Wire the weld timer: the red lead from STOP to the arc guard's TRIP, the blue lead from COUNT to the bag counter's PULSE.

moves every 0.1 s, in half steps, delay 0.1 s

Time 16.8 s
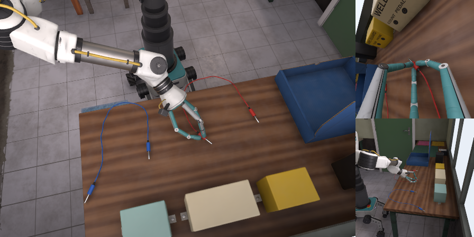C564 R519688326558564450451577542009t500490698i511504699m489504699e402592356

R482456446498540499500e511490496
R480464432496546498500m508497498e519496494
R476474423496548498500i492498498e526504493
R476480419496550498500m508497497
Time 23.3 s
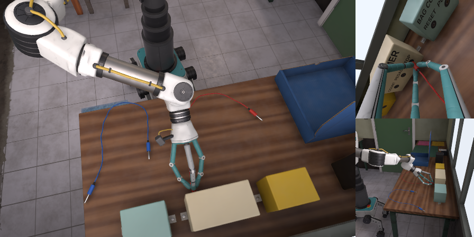C564 R510681281519558421487582556008t500491697i508508699m491508699e419595352

hold
hold
hold
R504496475
R505496471
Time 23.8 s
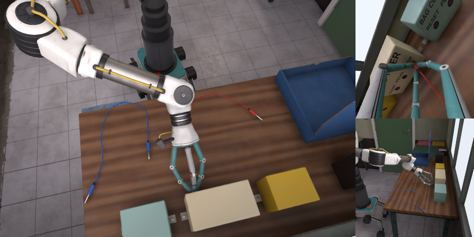C564 R511681279518558421487581557008t500493696i509509698m492509699e420595352

R506496470
R505498471
hold
hold
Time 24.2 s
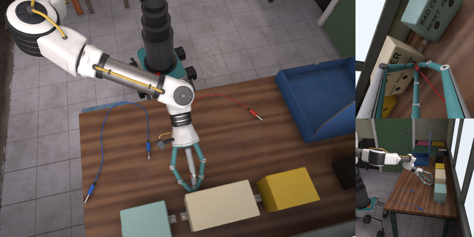C564 R511680279518558421487581557009t500495695i509510698m492511699e420595352

R500502491
R496504507
R496504512
R496504512
Rt500522491i469480484m533479482
